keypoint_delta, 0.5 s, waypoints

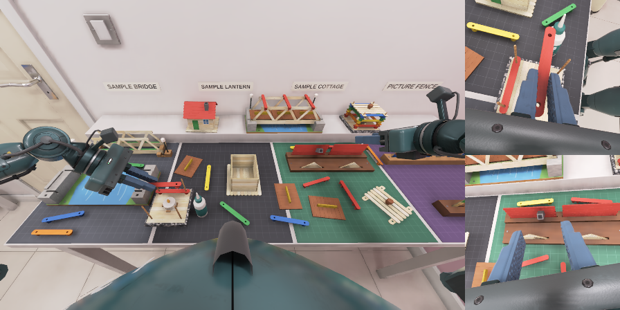R 374 302 355, -16 64 75, 98 0 21, 44. L -216 375 256, 72 70 3, 4 1 -100, 13. Base. Head 0 46. Camera 514, 0 72 69, 100 0 0

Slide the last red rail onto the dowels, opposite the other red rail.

R500500500 L495523466499500499501500489 B500500500
